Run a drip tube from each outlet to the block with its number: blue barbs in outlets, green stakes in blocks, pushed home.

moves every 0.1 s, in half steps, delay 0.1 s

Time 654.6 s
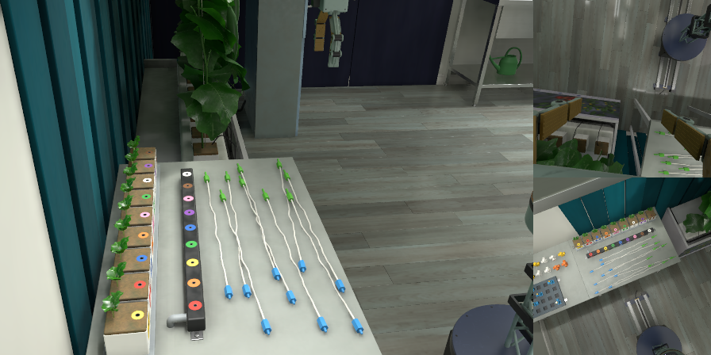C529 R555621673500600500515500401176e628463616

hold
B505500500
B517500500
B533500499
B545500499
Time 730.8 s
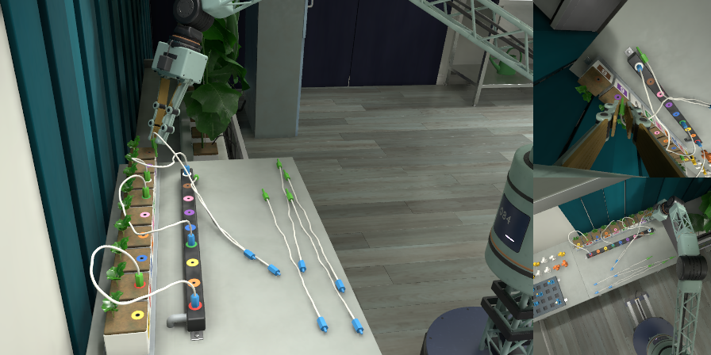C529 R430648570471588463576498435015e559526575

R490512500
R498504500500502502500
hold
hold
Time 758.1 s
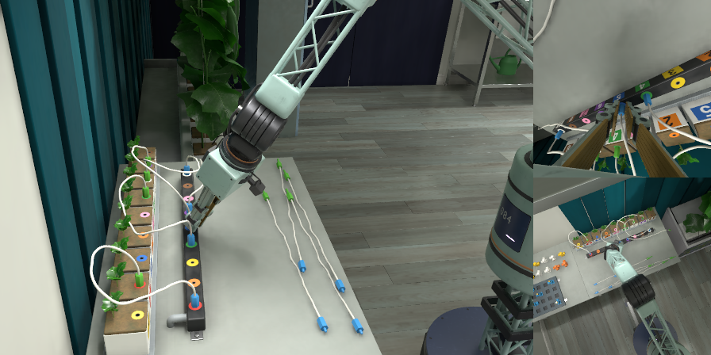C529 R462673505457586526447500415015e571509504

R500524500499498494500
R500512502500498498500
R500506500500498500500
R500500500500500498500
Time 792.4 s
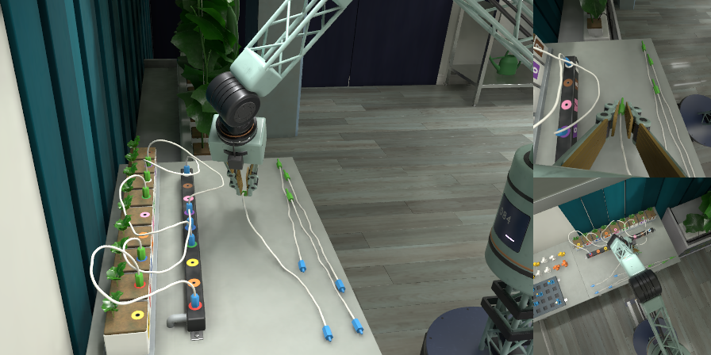C529 R487665532508592538598499481015e568509518

R437462437441534519500
R434458436440532523500
R429456431440532525500
R419452423445532526500
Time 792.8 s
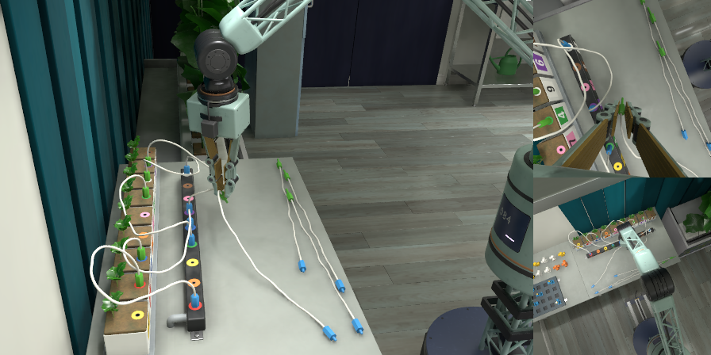C529 R474657519500600500591500458015e571503529

R411450417453530526500
R405458408461524524500
R403468409465520523500
R402490413469520524500
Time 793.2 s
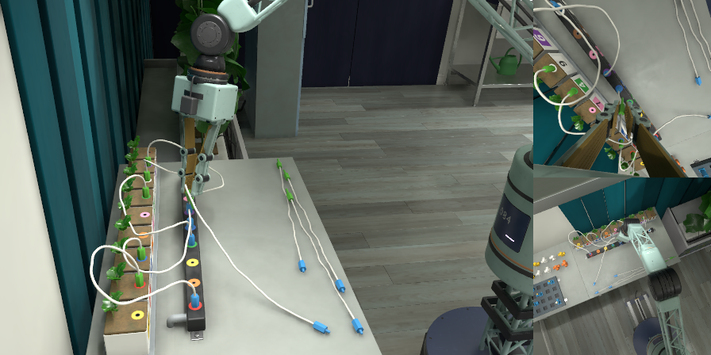C529 R456647501482595473581498441015e570504531

R409510424473518523500
R431522447482512517500
R459526475488506511500
R482514492
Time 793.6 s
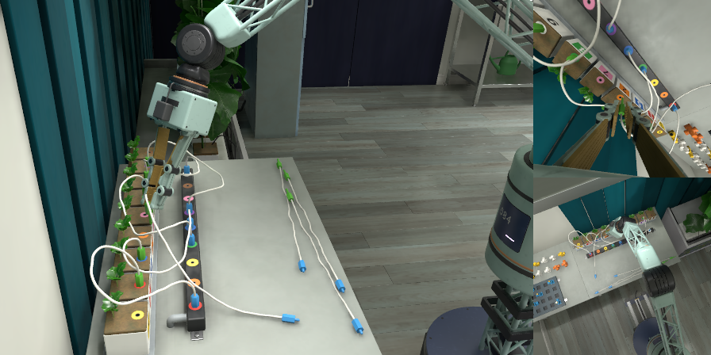C529 R440649488470588463575498434015e564512528

R494508500
R498504500
hold
hold
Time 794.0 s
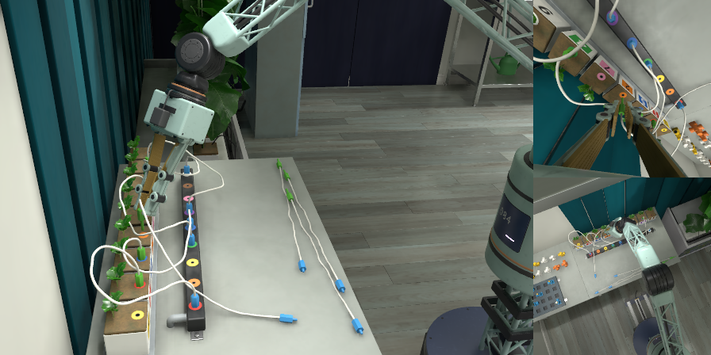C529 R438651487467586461575498433015e564512529

hold
R500510498
R500518498
R500522498
R502518500
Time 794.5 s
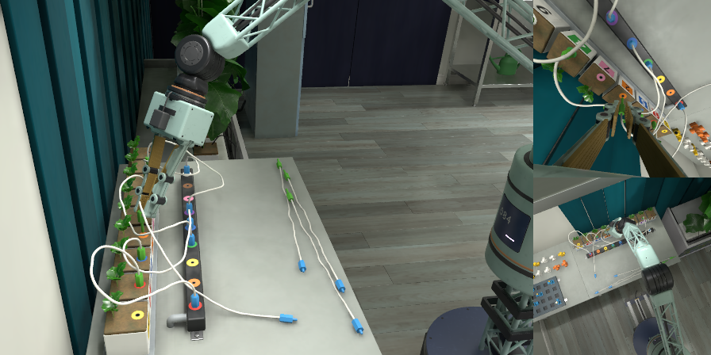C529 R438653487467586461575498433015e563514529

R502526500
R500536500
R500540500502500501500
R500538500504500501500
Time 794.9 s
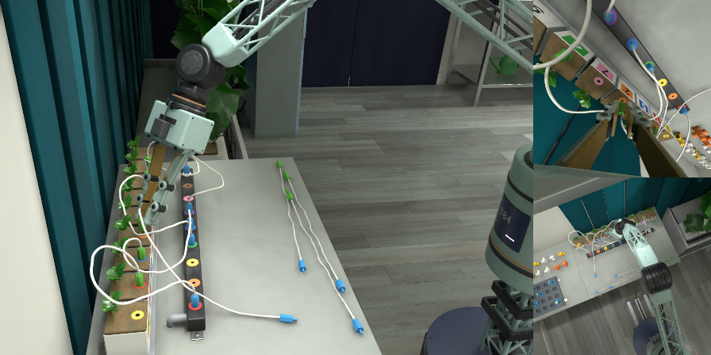C529 R438659487467586461575498434015e561517528

R500534500
R500530500505500497500
R500522500
hold
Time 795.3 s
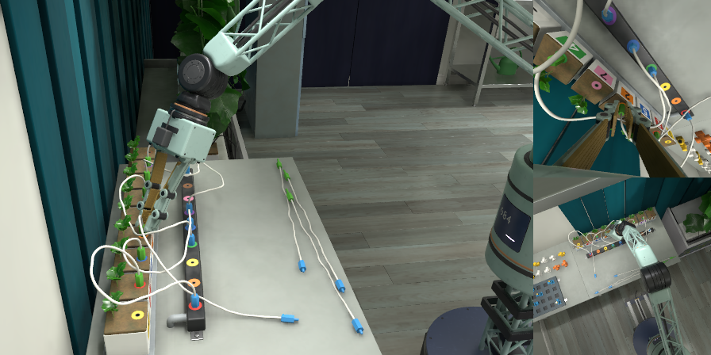C529 R438662487466586462575500434015e561518528

R500514500501500498500
R500506500500500500500
R500504500
hold
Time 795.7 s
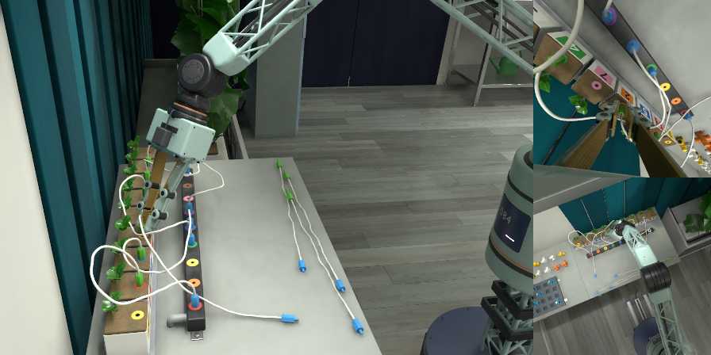C529 R438662487466586462575500434015e561517528

hold
R498502500500500500510
R498502500500500500509
hold
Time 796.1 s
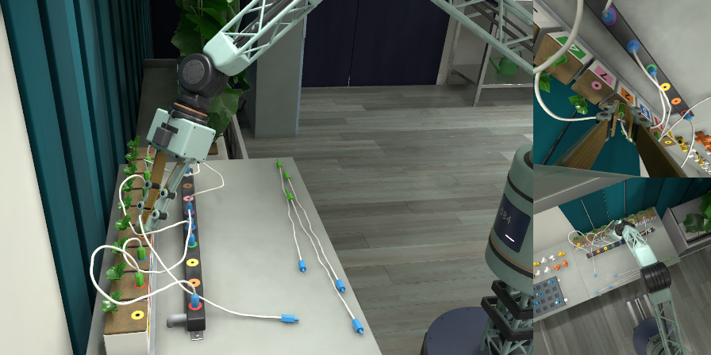C529 R438662487466586462575500434016e561518528

hold
R503490503
R511476510
R524450521503504497500
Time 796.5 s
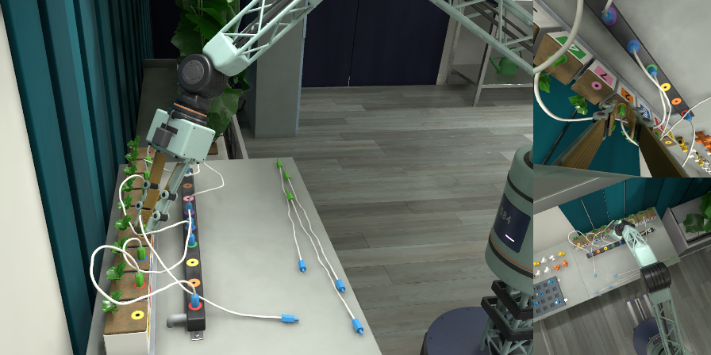C529 R439661487466586462575500434024e562516528

R543422532508508492500
R565406535513514486500
R586404530518516481500
R601428508521518476500
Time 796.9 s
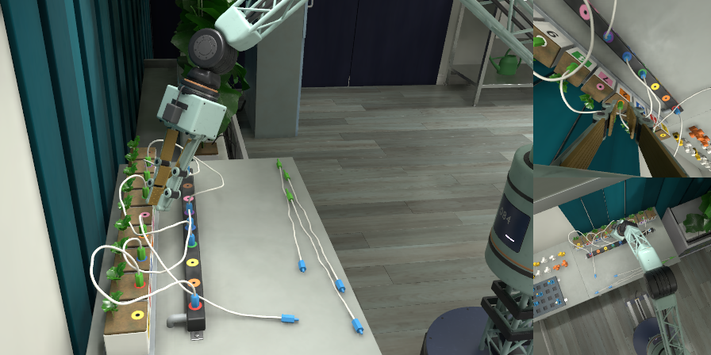C529 R449645494468589469570500428024e575499528

R615462481522520474500
R612500453522522472500
R593528435525526467500
R574546424525528461500
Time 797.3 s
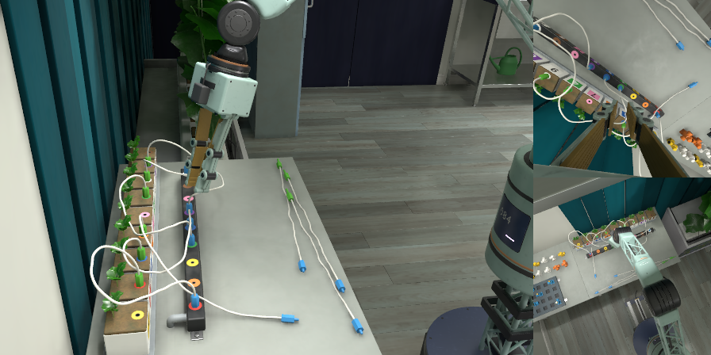C529 R471638489479597485558500418024e584490517

R558556417526530456500
R549560417523532453500
R538558420519532454500
R531554428516530457500
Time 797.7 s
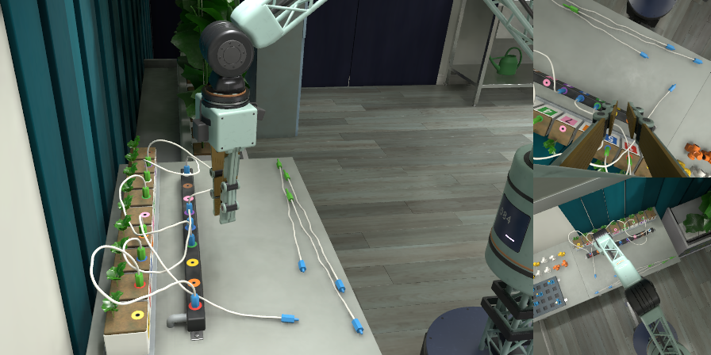C529 R483649472507600503538500408024e573509499

R529548433513528460500
R527548435509526461500
R527546442505526464500
R527544444503526464500
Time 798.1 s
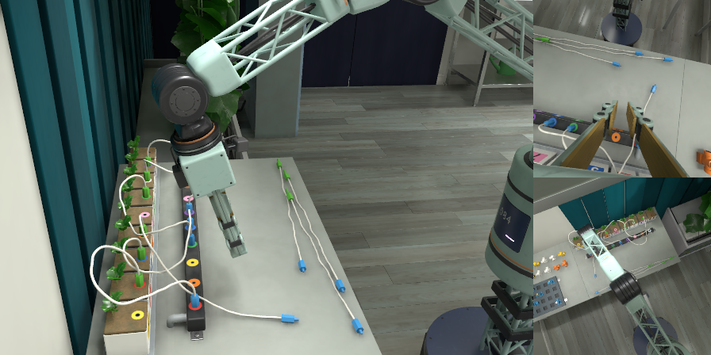C529 R488658458534594507519501402024e560535489

R533544442501526463500
R535546442500528461500
R540548445499528461500
R542552452497524464500
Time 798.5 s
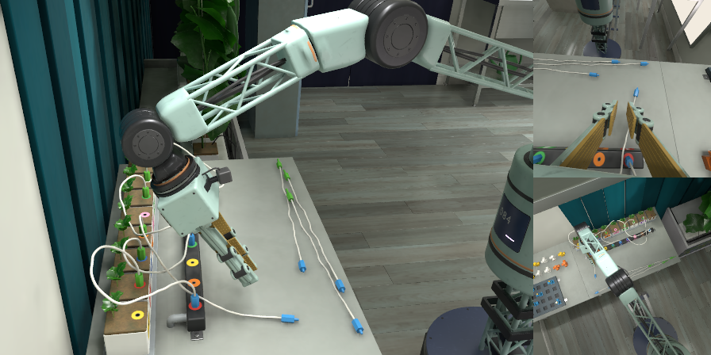C529 R494667447557582501500501400024e551563485

R541552465497518472500
R528536481496512483500
R515518492
hold
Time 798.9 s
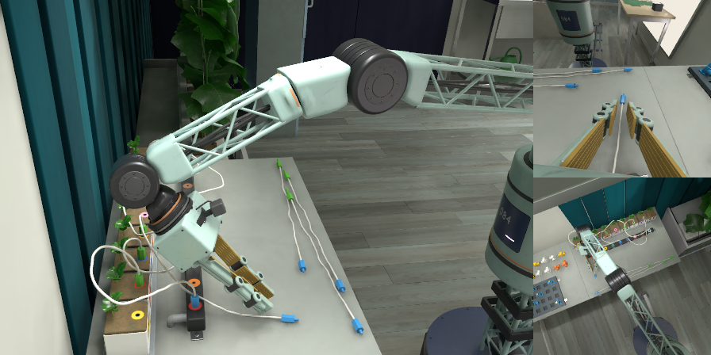C529 R501675441568573494490501400024e548575485

hold
hold
R518502498
R536506497
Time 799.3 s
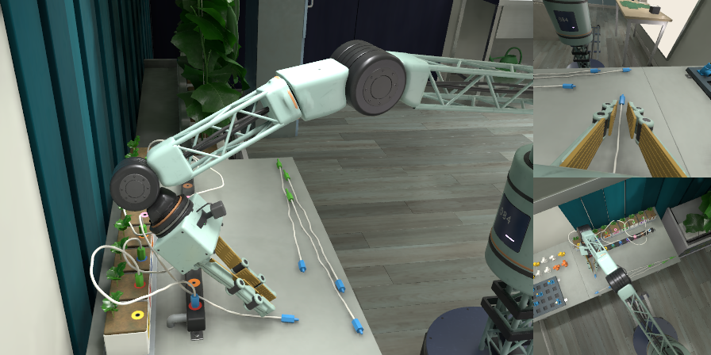C529 R501676441569572492489500401024e548574485

R545512497
R536522497
R526528498502500500500
R514528499
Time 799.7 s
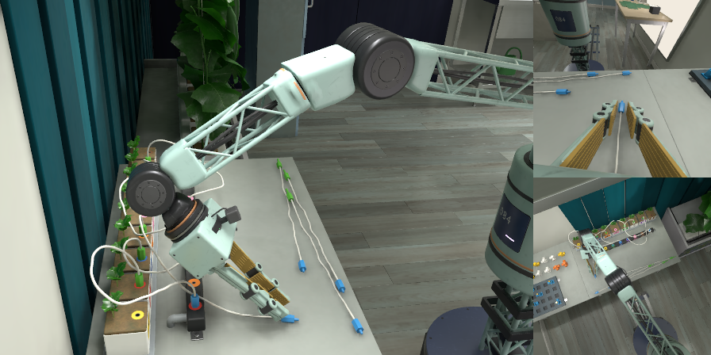C529 R510679440569572492489499401024e550566484

R504518499
R502506500
R500500500
R500500500500500500476
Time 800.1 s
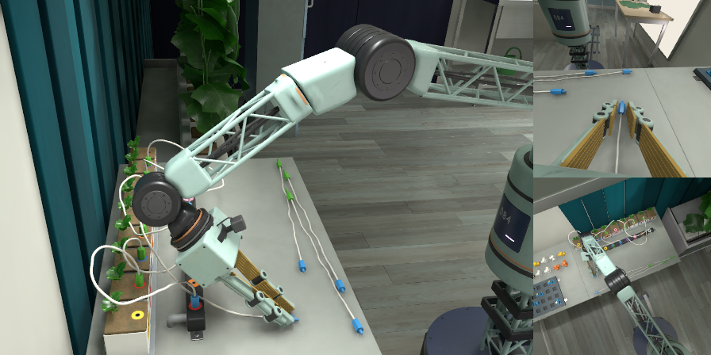C529 R511682440569572493489500401024e550567484

hold
hold
hold
hold
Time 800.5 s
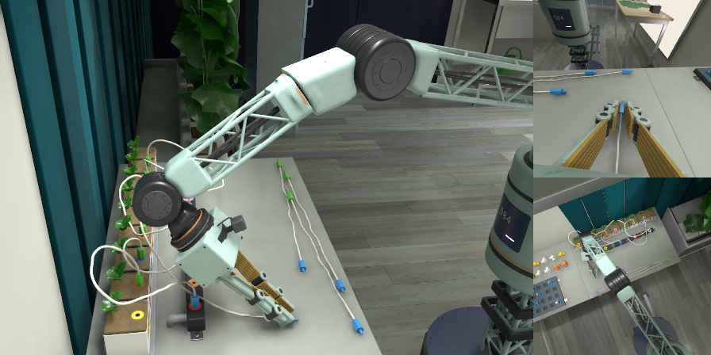C529 R511682440570571493489500401015e550567484

hold
hold
hold
R498486500501500504500
R494474501500502510500
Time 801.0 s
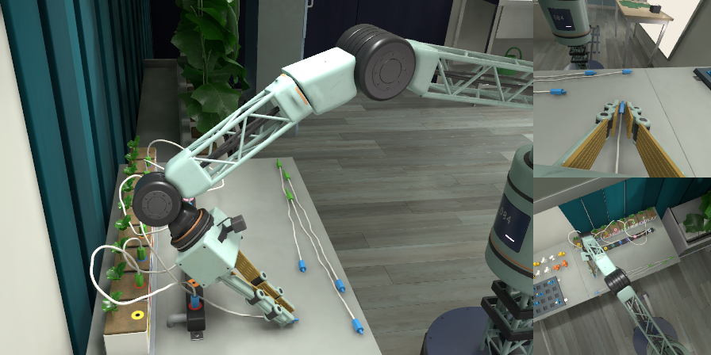C529 R511682440569572493489500401015e550566484

R489466505501506522500
R483468506504508532500
R478470510506510540500
R470472512510512547500
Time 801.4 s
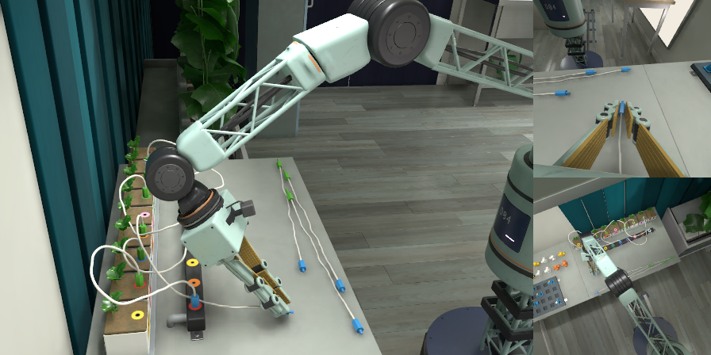C529 R508676441557581491484500401015e554551485

R463474516511514553500
R455474518515514558500
R450474521518516562500
R452472520520516563500
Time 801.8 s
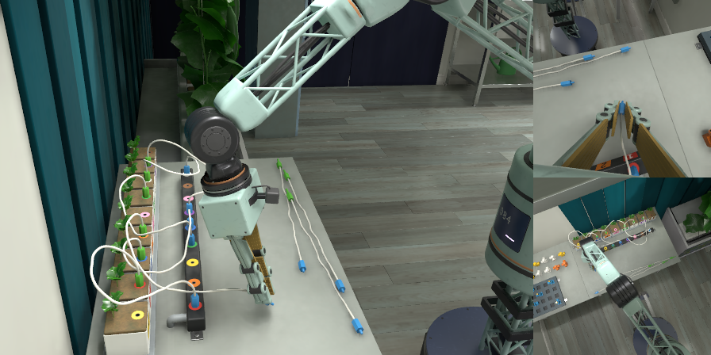C529 R499671445519598494472500404015e571518487

R453472520521516561500
R459476517522514554500
R464482511519510545500
R469486510518510537500
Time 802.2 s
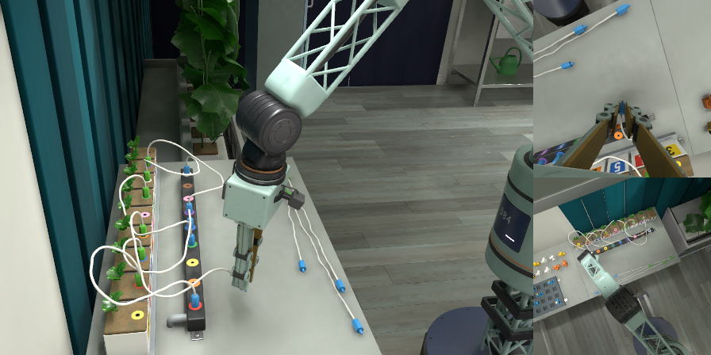C529 R490666449482598507463500407015e583504483

R470486512517510535500
R470488512517510535500
R468490512517510535500
R464492513519510534500
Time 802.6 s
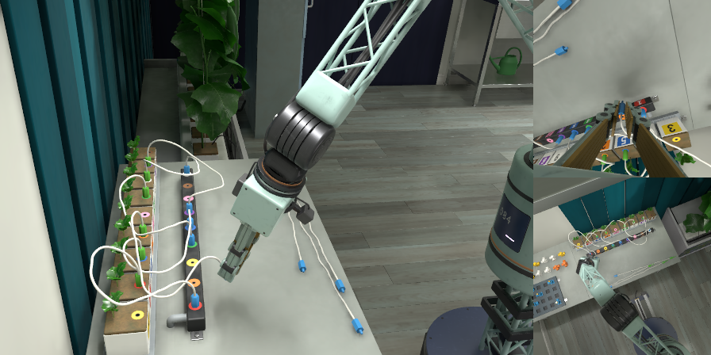C529 R485664451464592517457499410015e587502479

R460498512521510534500
R453506512521512536500
R450512513522512538500
R454518507516508531500
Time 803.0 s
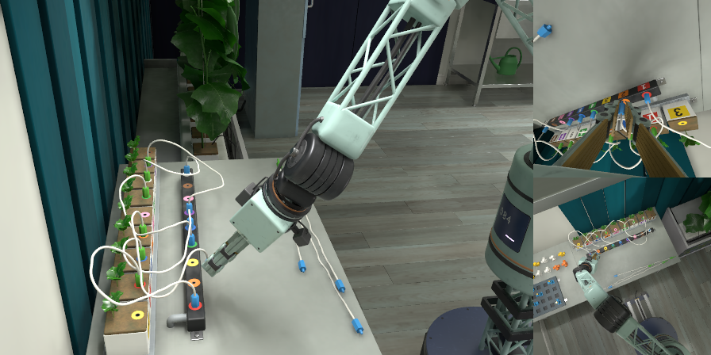C529 R476664454445577533449500414015e587509469

R462524503512504522500
R475522500
R487514499
R496504501500500502500
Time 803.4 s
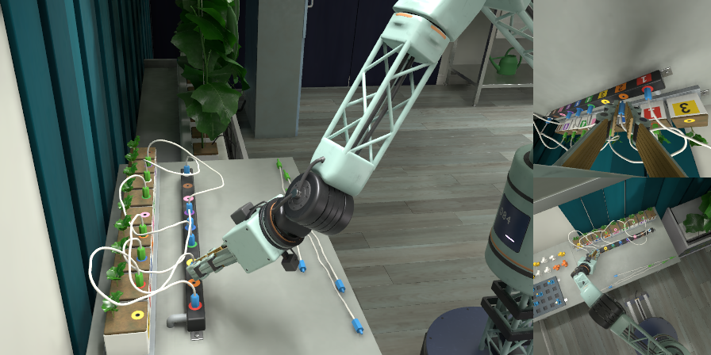C529 R470668455439570538448500415015e584516464

hold
hold
hold
R500508500
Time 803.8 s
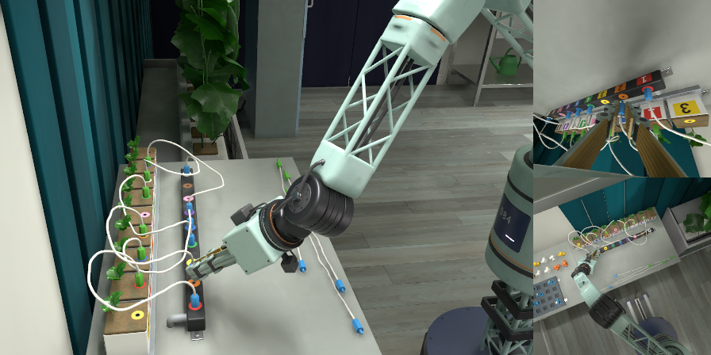C529 R470668455439570538448500415015e583517464

R500518500
R498522500
R500520500
R502520500
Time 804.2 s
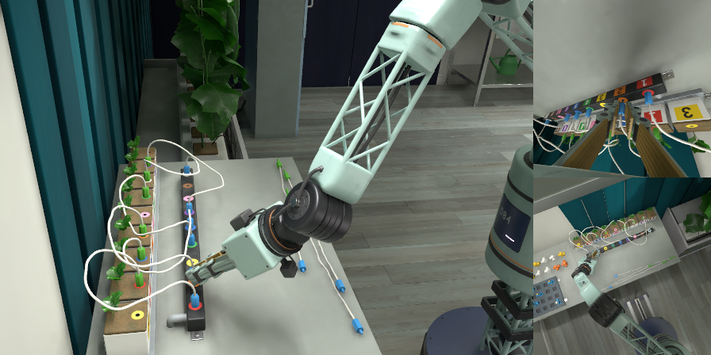C529 R470672455439569538447500415015e582520463

R502526500499500496500
R502528500497500495500
R502530500496500493500
R502526500
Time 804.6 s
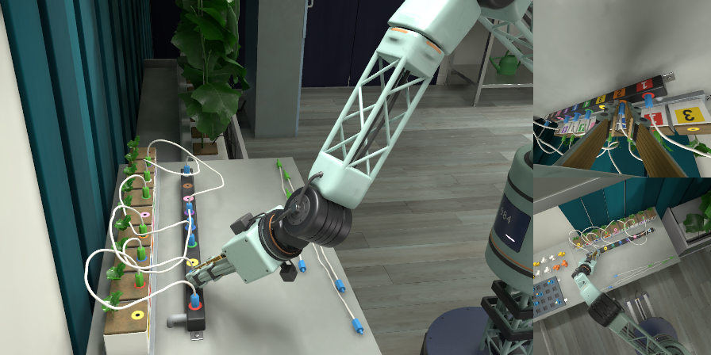C529 R470674455439569538447500415015e581521463

R502516500499500496500
R502506500
R502500500500500500500
R502498500
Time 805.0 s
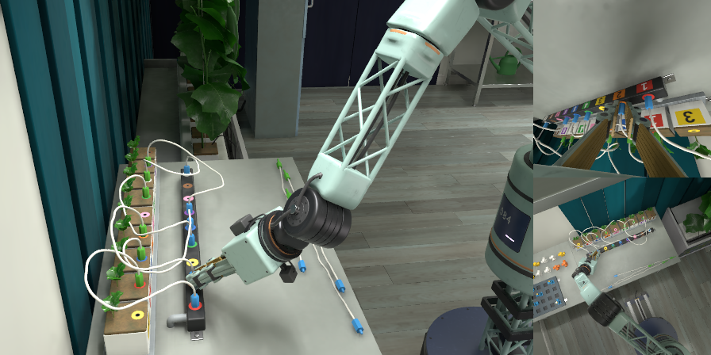C529 R470674455439570538447500415015e581521463

hold
hold
R502498500500500500510
R502498500500500500507
hold
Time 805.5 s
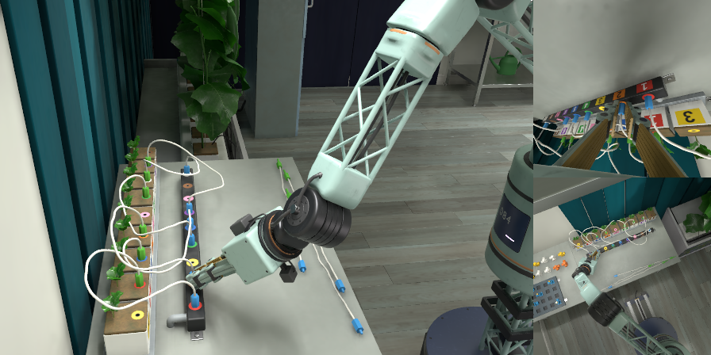C529 R470674455439570538447500415015e581521463

hold
hold
hold
R500498500499500494500
R500494500492500485500
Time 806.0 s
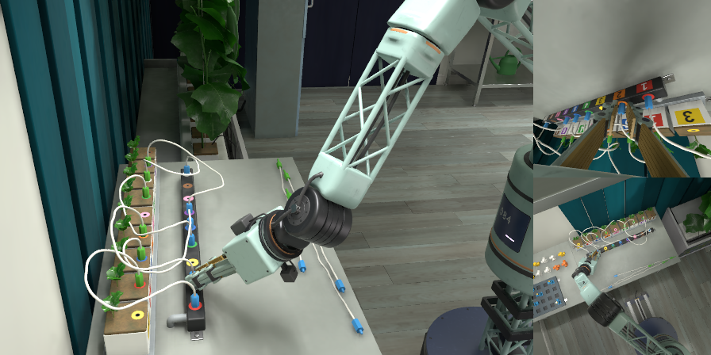C529 R470674455439570538447500415022e582521463

R500492502486500479500
R500496502486500477500
R500500498487500481500
hold
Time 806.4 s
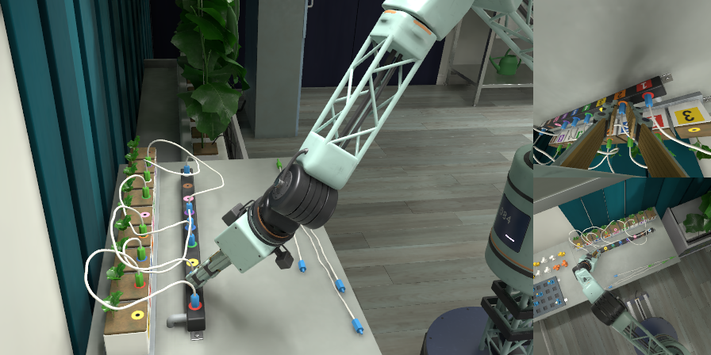C529 R470673455449580532447501415022e580517469

hold
hold
hold
R499500502500498500478
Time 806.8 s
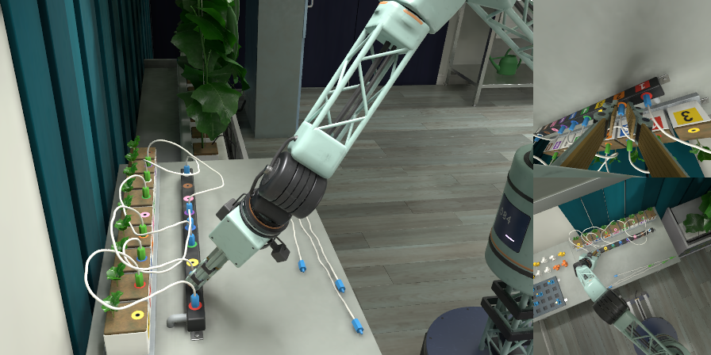C529 R470673455452582530447500415022e580516470

hold
R500500500500500500500
hold
hold
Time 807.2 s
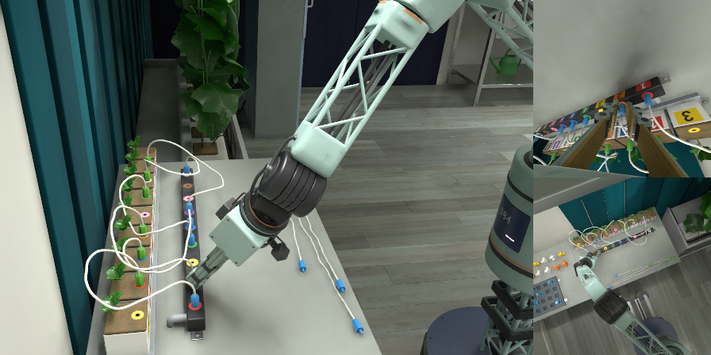C529 R470673455451582530448500415015e580516470

hold
hold
hold
R499506502494500491500
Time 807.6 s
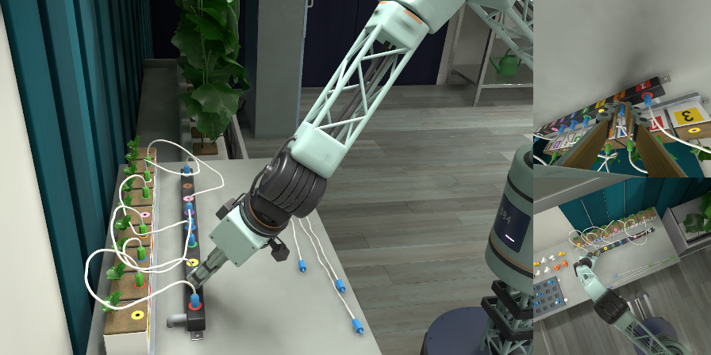C529 R470673455451582530447500415014e580516470

R497512503489500482500
R497520503490500484500
R497530503493498496500
R497536503
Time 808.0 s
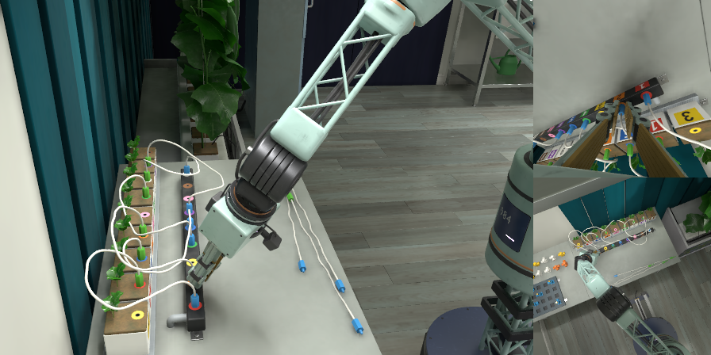C529 R470672455458587526447500415014e578516474

R497538503497500495500
hold
R497536503496500493500
R497526503500498498500
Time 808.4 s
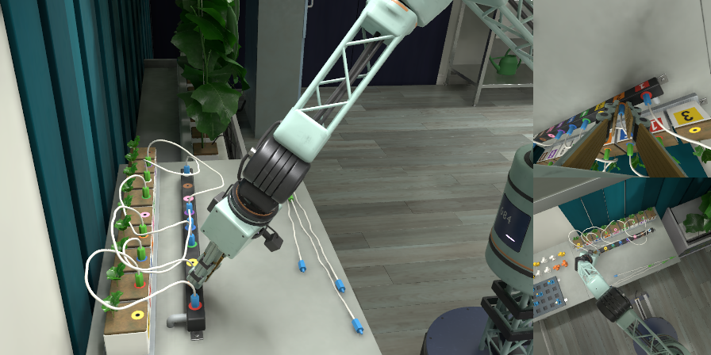C529 R470672455458587526447500415014e578516474

R497514503500498500500
R497506503500498498500
R497502503
R497502503500500500500
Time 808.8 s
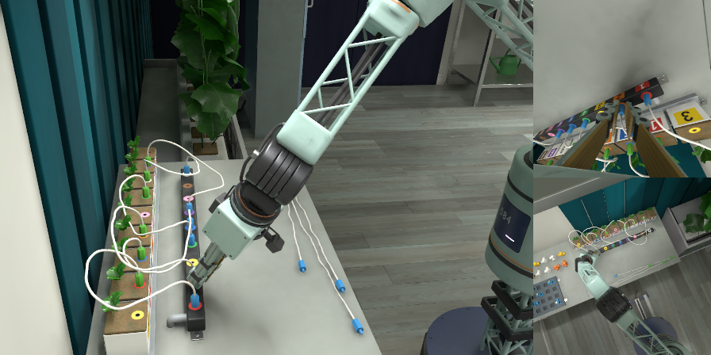C529 R470672455458587526448500415014e579516474

R497502503
hold
hold
R497502503500500500510
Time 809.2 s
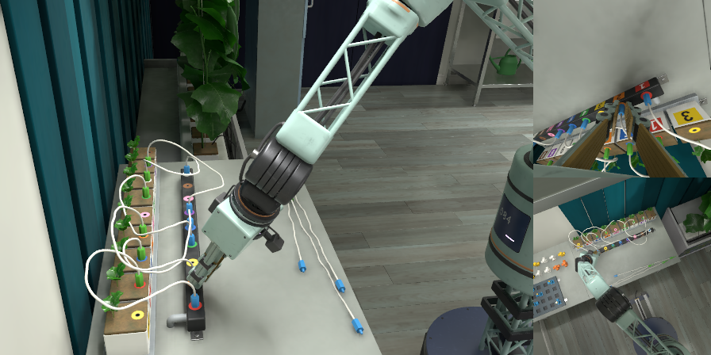C529 R470672455458587526447500415014e579516474

R497502503500500502509
hold
hold
hold
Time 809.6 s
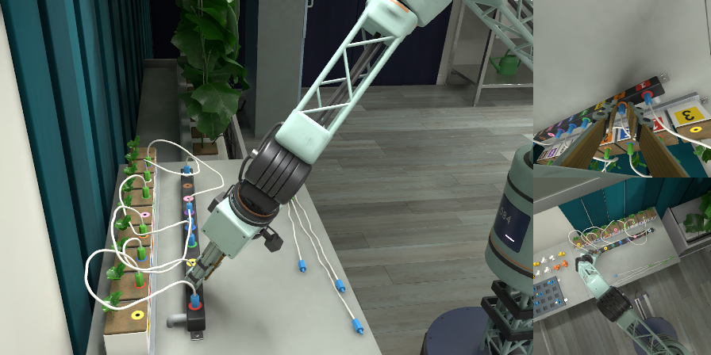C529 R469673455457587526447500415024e578516474

hold
R505490497
R515472492502498500500
R530442488506490499500
R547412490512480499500
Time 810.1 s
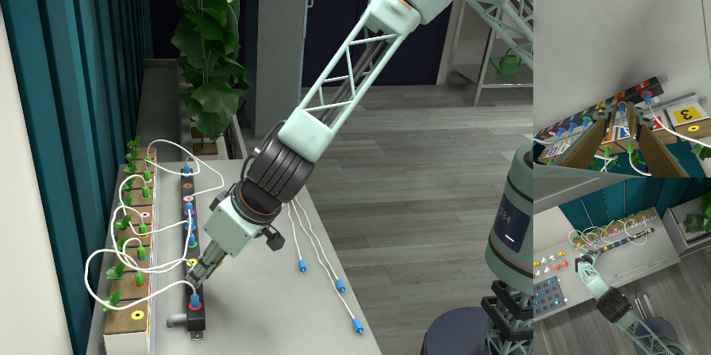C529 R471670455457586526448500415024e580514474

R561398512522468497500
R565406546531462490500
R560436582539460484500
R550470609544460479500
